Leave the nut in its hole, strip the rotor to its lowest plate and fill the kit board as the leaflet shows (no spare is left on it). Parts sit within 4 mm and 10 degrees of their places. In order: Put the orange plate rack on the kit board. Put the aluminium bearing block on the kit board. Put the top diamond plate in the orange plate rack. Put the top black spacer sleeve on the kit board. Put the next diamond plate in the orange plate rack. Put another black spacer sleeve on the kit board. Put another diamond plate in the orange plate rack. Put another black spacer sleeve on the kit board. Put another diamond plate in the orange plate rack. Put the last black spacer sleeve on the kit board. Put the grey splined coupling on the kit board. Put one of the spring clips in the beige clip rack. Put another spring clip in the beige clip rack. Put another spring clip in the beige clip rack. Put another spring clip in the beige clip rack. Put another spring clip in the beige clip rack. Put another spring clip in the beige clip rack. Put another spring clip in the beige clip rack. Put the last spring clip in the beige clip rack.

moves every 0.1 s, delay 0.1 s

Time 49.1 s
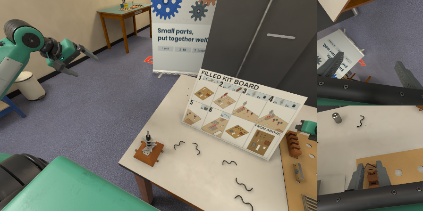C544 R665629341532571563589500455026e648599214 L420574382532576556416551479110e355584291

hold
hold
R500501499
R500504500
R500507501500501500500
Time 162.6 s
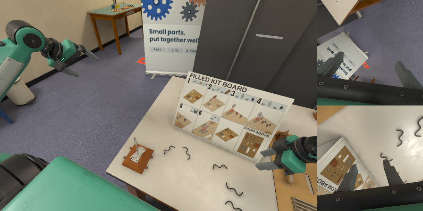C544 R592622300475594523434500425055e655581209 L421575382532576556416551479110e355584291

B557472467
B561471465
B561471465
R500499499 B558472466
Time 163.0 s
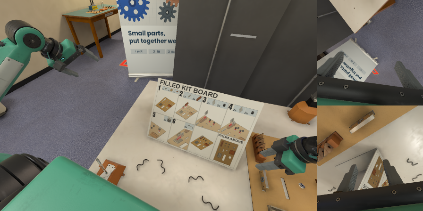C544 R592622300474594523434500425055e655581209 L421575382532577556416551479110e355584290

B554474468
B547477472
B540481477
B530486483
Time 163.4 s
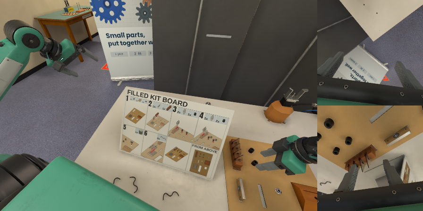C544 R591622299474594523434500425055e654581208 L420575381532577556416550479110e354584290

B520491489
B509496495
hold
hold
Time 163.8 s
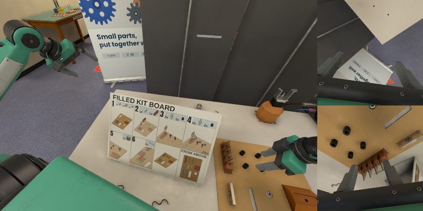C544 R591622299474594523434500425055e654581208 L420575381532576556416550479110e354585290

hold
hold
hold
hold
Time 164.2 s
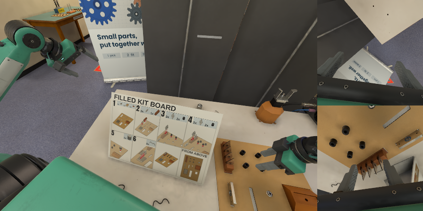C544 R592622300474594523434500425055e655581209 L420575382532576556416551479110e355584291

hold
R500493499
R501486500
R502482505
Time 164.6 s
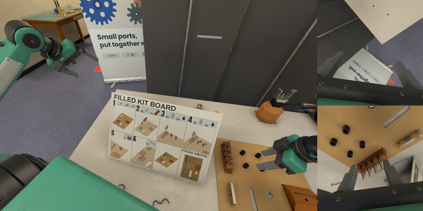C544 R592619300474594523434500425055e655580210 L420575382532576556416551479110e355584291

R503482512
R505488525
R507495538
R507499552
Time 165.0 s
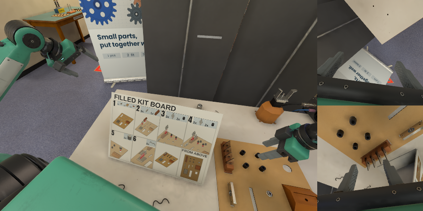C544 R594614311474594523434500425055e654581219 L421575382532576556416551479110e355584291

R505500561
R501499564
R496499563
R490499562
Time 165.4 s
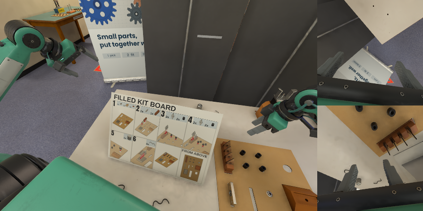C544 R594614337474594522434499425055e646583241 L420575382532576556416551479110e355584290

R486499561
R481499560
R476499558
R470499556
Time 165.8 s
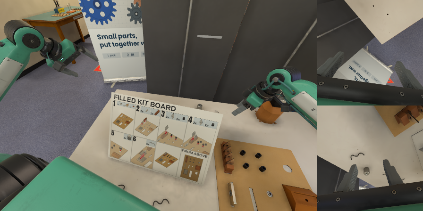C544 R586615362474594522434499425055e632581264 L420575382532576556416551479110e355584290

R466500554
R462507550501500500500
R461516546
R465529537
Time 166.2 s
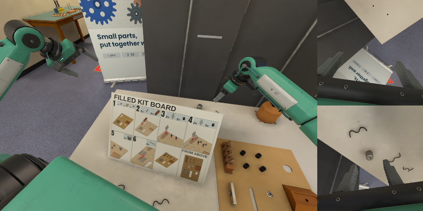C544 R571618384474594522434499425055e612579283 L421575381532576556416551479110e355584290

R473538526
R484541514
R492537506
R498527501
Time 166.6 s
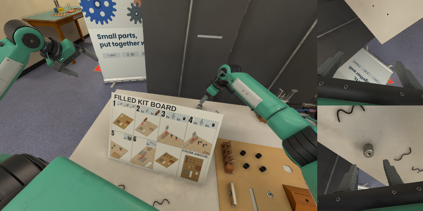C544 R563634392474594522434500425055e599583289 L421575381532576556416551479110e355584290

R499517500
R501507499
hold
R501499498
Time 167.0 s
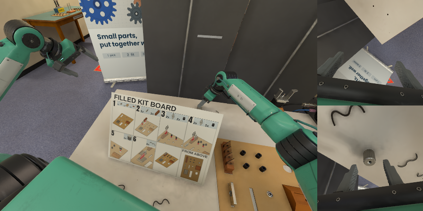C544 R563639392474594523434500425055e598586289 L421575381532576556416551479110e355584290

hold
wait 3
R501498498
hold
hold
